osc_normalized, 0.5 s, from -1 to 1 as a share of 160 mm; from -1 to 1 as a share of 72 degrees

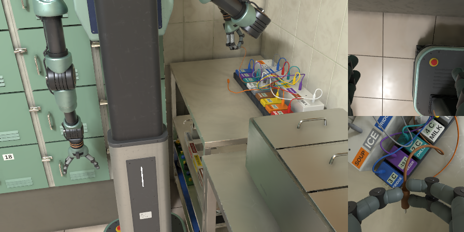R 394 -544 1067, -12 -28 -95, -63 77 -14, 4, tips 0 -12 129, 12 8 130, -12 10 131. L 216 263 608, 15 3 -99, 0 -100 -3, 126, tips 0 75 145, 12 -74 147, -12 -74 147. Base. Camera -1203 48 1641, 86 -14 -49, -18 -98 -3

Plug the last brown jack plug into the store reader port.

[-0.774, -0.402, -0.016, -0.185, 0.292, 0.100, 1.00, 0.000, 0.000, 0.000, 0.000, 0.000, 0.000, 0.000, 0.000, 0.000, 0.000, 0.000, 0.000, 0.000, 0.000, 0.000, -1.00, 0.000, 0.000, 0.000, 0.000, 0.000, 0.000, 0.000, 0.000, 0.000, 0.000, 0.000, 0.000]
